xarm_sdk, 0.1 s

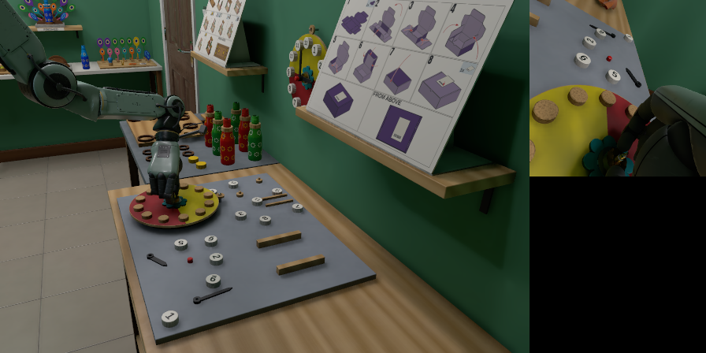R 484 -180 50, 1 0 -100, -88 -48 -1, 10, tips 23 35 128, 24 76 130, 8 53 84, -13 50 74. Base. Camera -303 -932 610, 79 45 -42, 51 -86 2
arm.set_servo_cartesian([484.0, -179.8, 49.5, -179.6, -0.3, -61.5])
arm.set_gripper_position(73)
arm.move_thumb(22.5, 35.5, 128.0)
arm.move_index(23.5, 76.2, 130.1)
arm.move_middle(8.3, 52.8, 83.6)
arm.move_ring(-13.2, 49.8, 74.3)
base.move(0.0, 0.0, 0.0)

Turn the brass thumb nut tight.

arm.set_servo_cartesian([486.1, -179.6, 48.4, -179.9, 0.0, -81.0])
arm.set_gripper_position(44)
arm.move_thumb(23.0, 37.1, 127.5)
arm.move_index(24.6, 71.8, 129.5)
arm.move_middle(8.3, 52.8, 84.0)
arm.move_ring(-13.2, 49.6, 74.6)
